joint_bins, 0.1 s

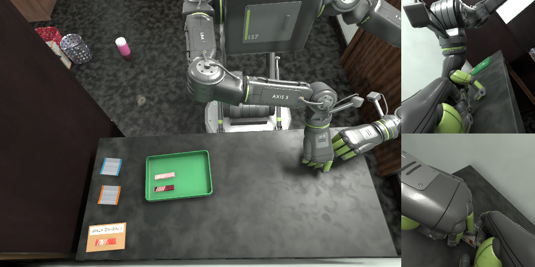R joints 95 1 -99 87 62 -75 85, 485 118 777, -7 1 -100, 99 14 -6, 22, tips 17 21 106, 17 72 107, 6 44 74, -10 40 66, -21 39 60. L joints 45 62 -52 101 135 -43 -71, 468 154 790, 18 -57 -80, -24 76 -60, 0, tips 21 -44 80, 17 -48 125, 6 -43 74, -10 -40 67, -22 -39 60. Torso joints 237. Base. Camera 754 -172 1512, -45 -8 -89, 0 100 -9

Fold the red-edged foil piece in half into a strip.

128 128 128 128 128 128 128 64 128 128 128 128 128 128 128 128 128 128 128 128 128 128 128 130 126 128 126 127 127 129 0 128 128 128 128 128 128 128 128 128 128 128 128 128 128 128 128 128 128 128
